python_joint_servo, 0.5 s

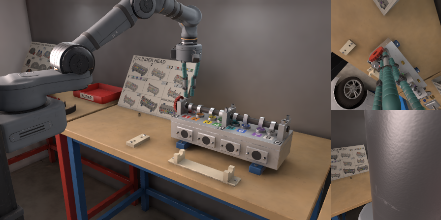R joints 18 -2 50 61 -24 82 -130, 665 -171 1012, 0 0 -100, 100 3 0, 19. Torso joints 821. Base. Camera -325 -783 1359, 76 56 -34, 59 -81 0
arm.servo_j([0.306, -0.042, 0.866, 1.070, -0.411, 1.430, -2.271])
arm.gripper.move(0.019)
torso.move(0.821)
base.move(0.000, 0.000, 0.000)

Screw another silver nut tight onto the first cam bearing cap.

arm.servo_j([0.266, 0.011, 0.862, 1.077, -0.410, 1.426, -1.943])
arm.gripper.move(0.006)
